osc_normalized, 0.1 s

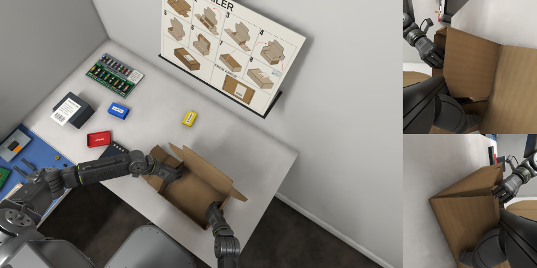R 452 -108 29, 61 -1 -79, -1 100 -2, 5, tips 12 27 105, 18 44 106, 3 45 105, -10 45 102, -24 44 92. L 468 123 26, 59 -5 -80, 13 99 4, 0, tips 13 -32 105, 17 -45 106, 4 -44 105, -11 -44 102, -24 -42 93. Base. Camera 325 -120 1112, 29 23 -93, 61 -79 0

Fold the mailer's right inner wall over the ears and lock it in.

[0.000, 0.000, 0.000, 0.000, 0.000, 0.000, 1.00, 0.000, 0.000, 0.000, 0.000, 0.000, 0.000, 0.000, 0.000, 0.000, 0.000, 0.000, 0.000, 0.000, 0.000, 0.000, 0.000, 0.000, 0.000, 0.000, 0.000, 0.000, 0.93, 0.000, 0.006, 0.001, 0.000, -0.007, 0.000, 0.000, -0.007, 0.001, 0.000, -0.007, 0.001, 0.000, 0.000, 0.000, 0.000, 0.000, 0.000]
